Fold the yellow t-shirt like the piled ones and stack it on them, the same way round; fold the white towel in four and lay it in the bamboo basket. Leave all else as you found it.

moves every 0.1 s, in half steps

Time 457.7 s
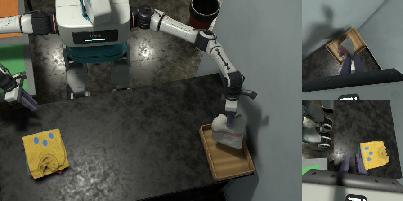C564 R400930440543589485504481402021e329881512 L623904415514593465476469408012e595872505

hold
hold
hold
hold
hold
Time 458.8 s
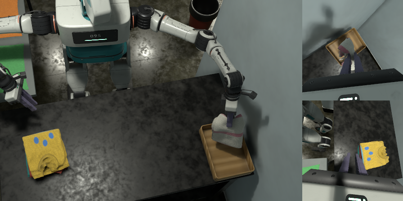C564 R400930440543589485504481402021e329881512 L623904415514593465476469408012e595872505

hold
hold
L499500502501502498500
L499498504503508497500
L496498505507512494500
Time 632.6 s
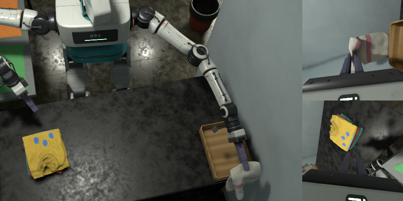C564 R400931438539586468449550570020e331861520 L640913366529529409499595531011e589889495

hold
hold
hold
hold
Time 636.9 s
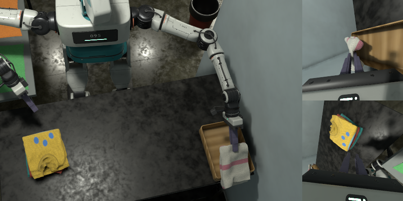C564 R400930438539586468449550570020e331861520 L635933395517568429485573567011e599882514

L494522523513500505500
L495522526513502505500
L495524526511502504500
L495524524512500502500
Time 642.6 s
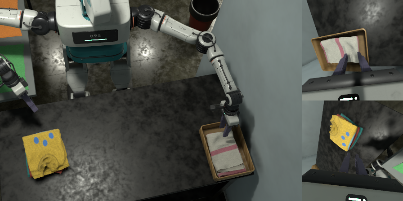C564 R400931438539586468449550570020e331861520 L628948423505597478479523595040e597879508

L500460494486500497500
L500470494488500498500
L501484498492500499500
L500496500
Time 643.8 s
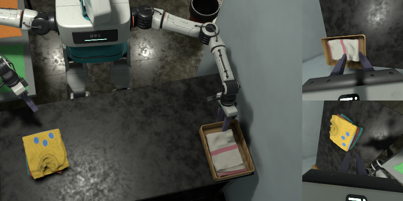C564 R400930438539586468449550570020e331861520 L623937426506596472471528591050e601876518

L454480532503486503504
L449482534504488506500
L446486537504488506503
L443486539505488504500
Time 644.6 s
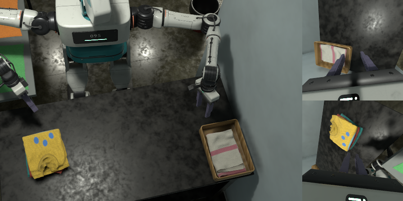C564 R400931438539586468449550570020e331861520 L600929442506597478452522585064e603876531

L444492537504486506500
L446492535505488504500
L449494534505488504500
L452494531504490506500
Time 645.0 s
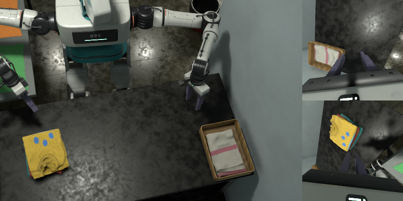C564 R400931438539586468449550570020e331861520 L586927451505598482442518579064e603876534

L455494528502494505500
L461496526
L468498522
L482498513502500501500
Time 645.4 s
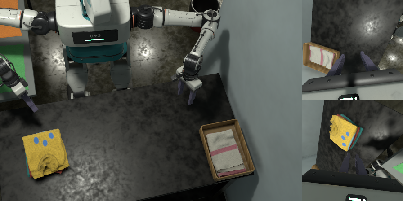C564 R400931438539586468449550570020e331861520 L578926456504598482440516578064e603876536

hold
hold
L501500498500500500500
hold
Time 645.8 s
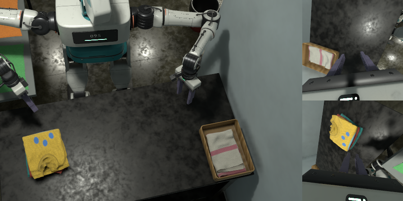C564 R400930438539586468449550570020e331861520 L577926457504598483439516578064e603876536

hold
hold
hold
hold
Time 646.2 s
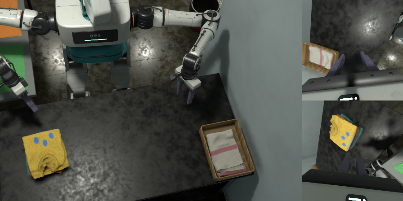C564 R400931438539586468449550570020e331861520 L577926457504598483439516578064e603876536

hold
hold
hold
hold
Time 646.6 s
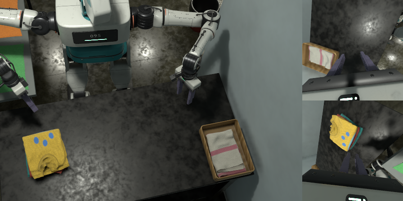C564 R400931438539586468449550570020e331861520 L577926457504598483439516578064e603876536

done
